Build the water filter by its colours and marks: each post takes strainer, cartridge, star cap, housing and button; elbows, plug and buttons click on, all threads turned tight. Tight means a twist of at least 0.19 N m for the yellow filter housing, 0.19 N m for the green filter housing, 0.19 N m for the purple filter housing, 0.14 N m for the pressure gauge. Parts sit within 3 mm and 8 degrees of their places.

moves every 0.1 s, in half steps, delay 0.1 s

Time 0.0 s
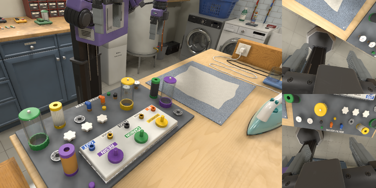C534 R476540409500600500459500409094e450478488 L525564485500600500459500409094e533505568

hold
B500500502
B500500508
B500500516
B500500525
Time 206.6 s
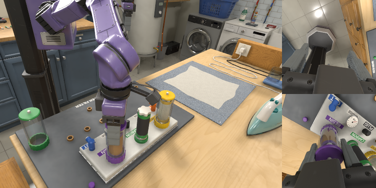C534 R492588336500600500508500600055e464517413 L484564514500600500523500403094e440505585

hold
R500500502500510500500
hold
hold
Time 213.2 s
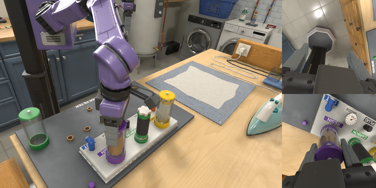C534 R492589336500600500519500598055e465518414 L484564514500600500523500403094e440505585

hold
hold
hold
R500500500500500500511
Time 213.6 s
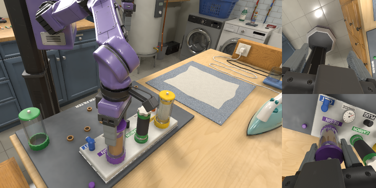C534 R492589336500600500527500596055e465518414 L484564514500600500523500403094e440505585

hold
R500500500
hold
R500500500500486500500
R500500500500462500500
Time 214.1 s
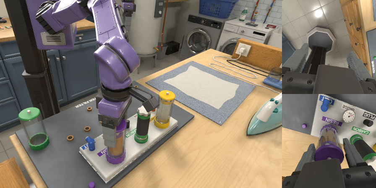C534 R492589336500600500527500596066e465518414 L484564514500600500523500403094e440505585

R500500500500428500500
R500498500500394500500e496496499
R500498500500372500500
R498498502500360500500
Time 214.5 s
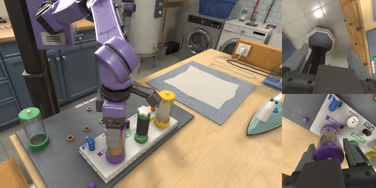C534 R492589336500600500493500600066e464518413 L484564514500600500523500403094e440505585

R498500502500354500500
R498500502502354500500e491492495
R500500500502354500500
R500500500500354500500
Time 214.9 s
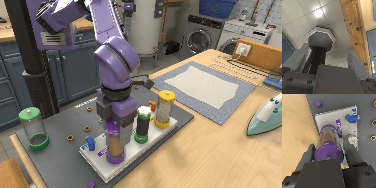C534 R492589336500600500423500563066e463516413 L484564514500600500523500403094e440505585

R500500500500354500500
R500500500500354500500e489490493
R500498500500354500500
R500498500500354500500
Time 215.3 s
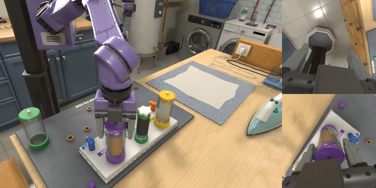C534 R492589336500600500401500485066e461514411 L484564514500600500523500403094e440505585

R500500500500354500500e485490492
R500500500500354500500
R498500500500354500500
R498498502500352500500e483488490
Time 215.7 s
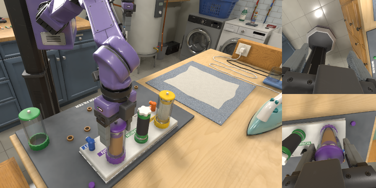C534 R492589336500600500445500416066e458513410 L484564514500600500523500403094e440505585

R498498500500354500500
R500500502500354500500
R500500500500354500500
R500500500500354500500e478492487
